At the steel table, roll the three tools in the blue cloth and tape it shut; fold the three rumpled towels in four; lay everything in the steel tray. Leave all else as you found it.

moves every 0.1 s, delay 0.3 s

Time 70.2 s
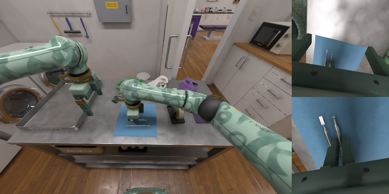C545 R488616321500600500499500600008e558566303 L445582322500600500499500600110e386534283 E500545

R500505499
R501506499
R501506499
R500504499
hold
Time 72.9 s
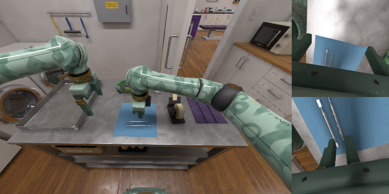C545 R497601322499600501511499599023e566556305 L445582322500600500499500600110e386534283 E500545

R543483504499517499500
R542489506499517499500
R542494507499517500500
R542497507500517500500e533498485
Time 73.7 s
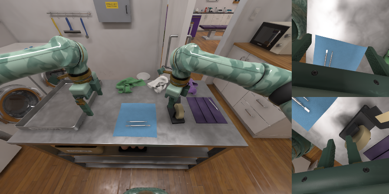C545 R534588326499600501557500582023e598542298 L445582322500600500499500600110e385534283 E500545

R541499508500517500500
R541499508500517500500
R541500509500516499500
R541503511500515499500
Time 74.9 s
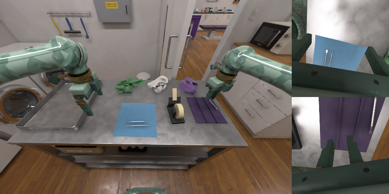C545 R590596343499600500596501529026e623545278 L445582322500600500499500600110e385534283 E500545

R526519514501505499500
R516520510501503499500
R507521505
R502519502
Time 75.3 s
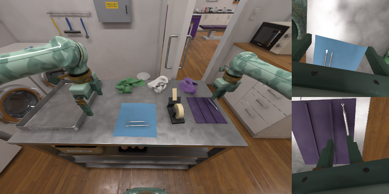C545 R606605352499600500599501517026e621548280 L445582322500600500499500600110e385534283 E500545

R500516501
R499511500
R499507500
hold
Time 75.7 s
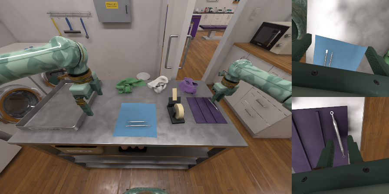C545 R610613354500600500599500515026e619553282 L445582322500600500499500600110e385534283 E500545

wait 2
R500500499
R500501499
R499502500
R499503500
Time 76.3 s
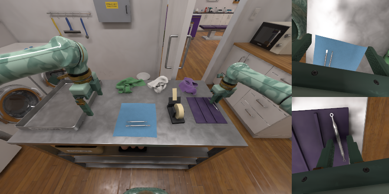C545 R609616354500600500599500515026e618554282 L445582322500600500499500600110e385534283 E500545

R499503499
R499504499
R500503500
R500502500
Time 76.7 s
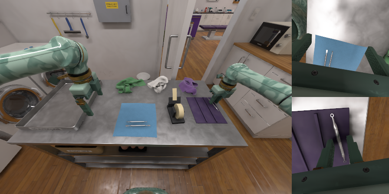C545 R609617354500600500599500515026e618555282 L445582322500600500499500600110e385534283 E500545

R499501499500501500500
hold
hold
hold
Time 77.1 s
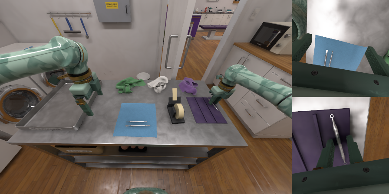C545 R609619354500600500599500515026e618555282 L445582322500600500499500600110e385534283 E500545

R500500500500500500496
hold
R500499500500500500496
hold
R500499500500500500496
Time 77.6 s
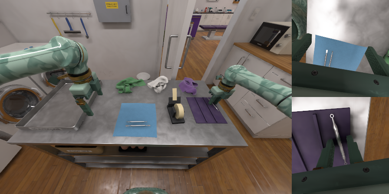C545 R609619354500600500599500515022e618555282 L445582322500600500499500600110e385534283 E500545

hold
R500500499500500500496
hold
R500499499500500500497
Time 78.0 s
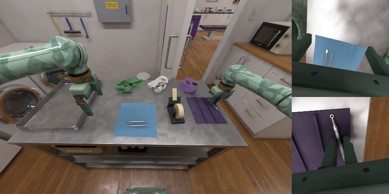C545 R609619354500600500599500515014e617555282 L445582322500600500499500600110e385534283 E500545

hold
hold
hold
hold
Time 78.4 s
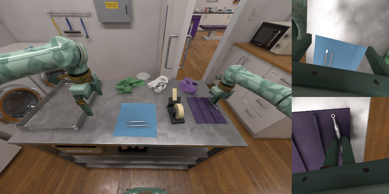C545 R609619354500600500599500515008e617555282 L445582322500600500499500600110e385534283 E500545

hold
R499496499
R499491499501499500500
R498484498500498500500
R496478496500498500500
R491473494500497500500
R485471491500495500500
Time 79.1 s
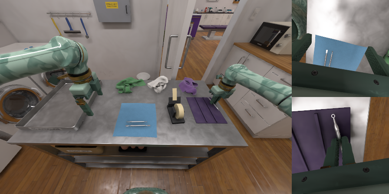C545 R609617354500600501599500515008e618555282 L445582322500600500499500600110e385534283 E500545

R476472487499493500500
R468475482499491500500
R463478479499490500500
R460478477499489500500
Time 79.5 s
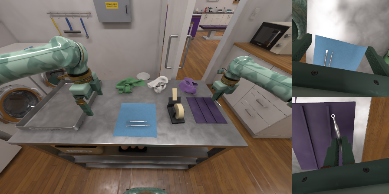C545 R605606351500600501598500520008e621550280 L445582322500600500499500600110e385534283 E500545

R458479477499488500500
R457479477499488501500
R457481479499488501500
R458485482499487500500
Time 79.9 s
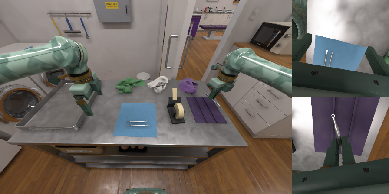C545 R589596343501600501594499535008e622546278 L445582322500600500499500600110e385534283 E500545

R458491486499485500500
R459495489500484500500
R459498491500483500500
R460499493499483501500
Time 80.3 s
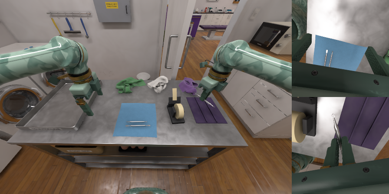C545 R570588335500600501586499552008e620542282 L445582322500600500499500600110e385534283 E500545

R459500494499483501500
R460501494500483500500
R460501494500483500500e473506518
R460501494500483500500
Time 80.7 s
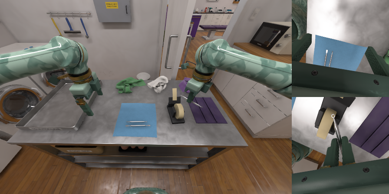C545 R552586331500600500570500572008e611541290 L445582322500600500499500600110e385534283 E500545

R459501495500483501500
R459503495501484501500
R458508495501484500500
R458513497500485500500
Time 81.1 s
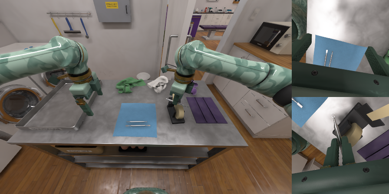C545 R534587328501600500549500587008e599543298 L445582322500600500499500600110e386534283 E500545

R457518499500486501500e461520509
R456522500500487501500e459524506
R456524500501488501500e458524503
R458525500501489500500
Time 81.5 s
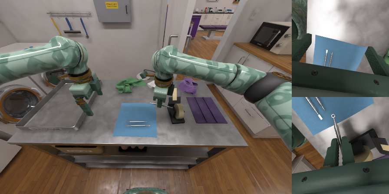C545 R515591327501600500526500597008e584546304 L445582322500600500499500600110e386534283 E500545

R464525500501490501500
R472524500501492501500
R484523501501495501500
R492522501
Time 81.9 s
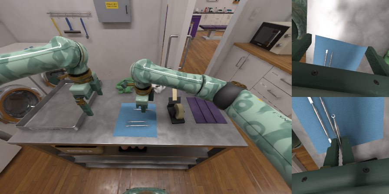C545 R496601327501600500507500600008e565555306 L445582323500600500499500600110e386534283 E500545

R497520500
R500518500
R501514500
R501510500
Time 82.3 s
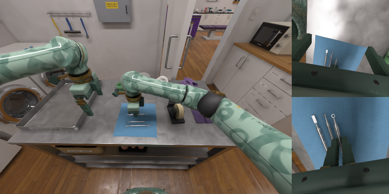C545 R488612327500600500499500600008e556563303 L445582323500600500499500600110e386534283 E500545

R500507500
R500504499
hold
hold
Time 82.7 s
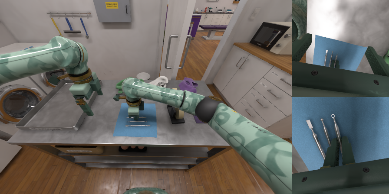C545 R488619327500600500499500600008e556567302 L445582323500600500499500600110e386534283 E500545

hold
R500499500500500500507
hold
hold
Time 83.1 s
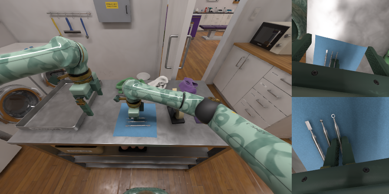C545 R488620327500600500499500600008e556568302 L445582323500600500499500600110e386534283 E500545

hold
hold
hold
R501496499
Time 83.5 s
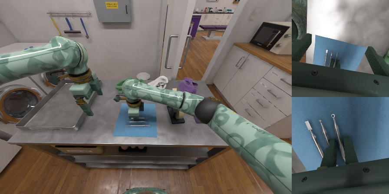C545 R488620327500600500499500600015e556568302 L445582323500600500499500600110e386534283 E500545

R501493499500500500506
R501491498
R501490496500500500529
R501493492500501499500
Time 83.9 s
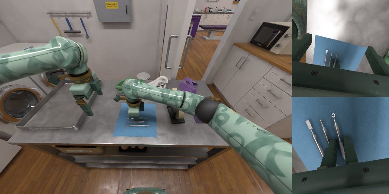C545 R488619327500600500499500600015e556568302 L445582323500600500499500600110e386534283 E500545

R501497489500501499524
R502500489500501500500
R502502490e504506499
R501505493500501500500
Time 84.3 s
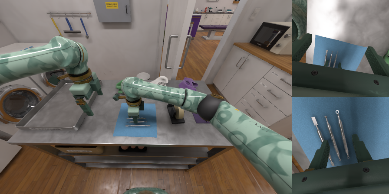C545 R488615324500600500500500600060e557565303 L445582323500600500499500600110e386534283 E500545

R500508497
R500508499
R500506499
R500503500
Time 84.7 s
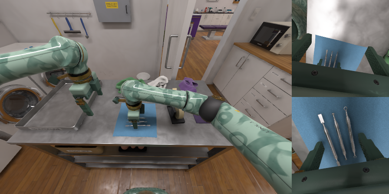C545 R489617321500600501501499600070e559567302 L445582322500600500499500600110e385534283 E500545

hold
hold
hold
R500499499500500500496
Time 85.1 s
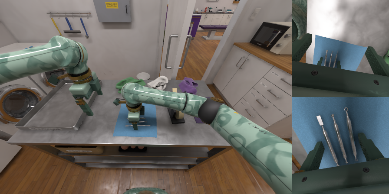C545 R489619321500600500501499600070e559568302 L445582322500600500499500600110e386534283 E500545

hold
R500499500500500500496
hold
R500499500500500500496
hold
R501500499500500500496
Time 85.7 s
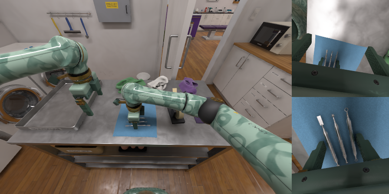C545 R489619321500600500501500600062e558568302 L445582322500600500499500600110e386534283 E500545

hold
R500499500500500500496
R500499500
R500499500500500501496
